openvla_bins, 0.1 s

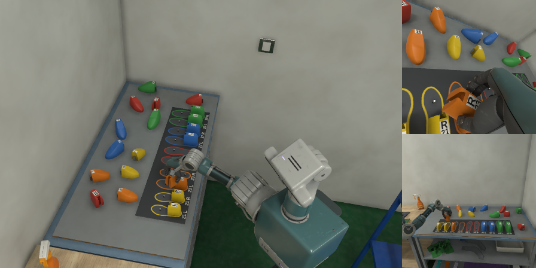R -126 199 1789, -7 73 68, -68 -53 50, 32, tips 14 22 124, 24 69 126, 6 68 126, -10 43 56, -22 41 51. Base. Camera 1519, 7 -73 -68

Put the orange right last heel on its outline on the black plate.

131 123 134 127 139 138 44 128 128 128 128 128 128 128 128 128 128 128 128 128 128 128 128 128 128
